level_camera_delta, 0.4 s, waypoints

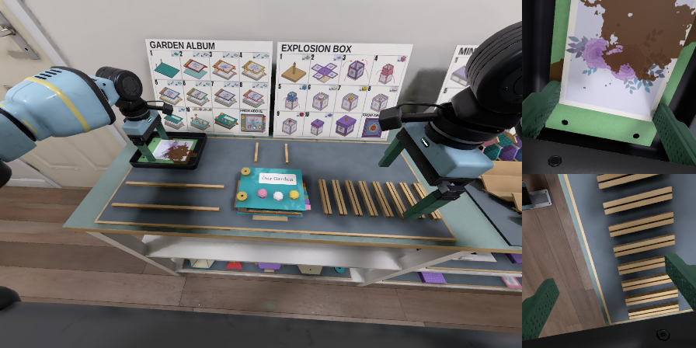R 265 280 199, 0 100 0, 5 0 100, 110. L -349 410 448, 0 100 0, -6 0 -100, 95. Base. Head 3 51. Camera 441, 0 78 63, 100 0 0

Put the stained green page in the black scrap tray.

R500500500 L500503500500500500512 B500500500
